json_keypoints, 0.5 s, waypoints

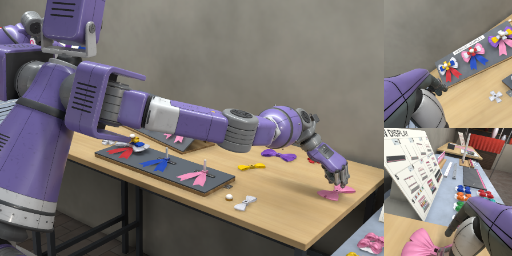R 629 -564 45, 37 -6 -93, -17 -99 0, 13, tips 15 27 125, 15 66 126, 6 44 74, -10 41 66. L 387 381 250, 0 0 -100, -100 0 0, 96, tips 15 12 123, 21 -106 124, 4 -106 125, -13 -107 122. Base. Camera -792 -1108 690, 75 58 -32, 62 -79 3
{"right": {"points": [584.0, -557.2, 156.2, 631.3, -548.3, 45.1, 625.8, -580.5, 45.0], "thumb": [14.9, 27.0, 124.9], "index": [15.1, 65.7, 125.7], "middle": [6.3, 43.5, 74.5], "ring": [-10.0, 40.5, 66.2]}, "left": {"points": [387.2, 380.5, 369.5, 329.3, 380.6, 249.5, 445.3, 380.6, 249.5], "thumb": [15.0, 12.0, 123.1], "index": [21.1, -105.7, 124.2], "middle": [4.0, -106.2, 125.3], "ring": [-12.6, -106.9, 121.5]}, "base": [0.0, 0.0, 0.000]}

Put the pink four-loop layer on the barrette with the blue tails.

{"right": {"points": [597.6, -552.5, 129.4, 644.9, -544.7, 18.2, 638.7, -576.6, 18.1], "thumb": [14.7, 26.9, 124.9], "index": [14.5, 66.4, 125.8], "middle": [6.3, 43.4, 74.4], "ring": [-10.0, 40.5, 66.3]}, "left": {"points": [387.6, 380.8, 369.3, 329.5, 380.8, 249.3, 445.5, 380.8, 249.2]}}
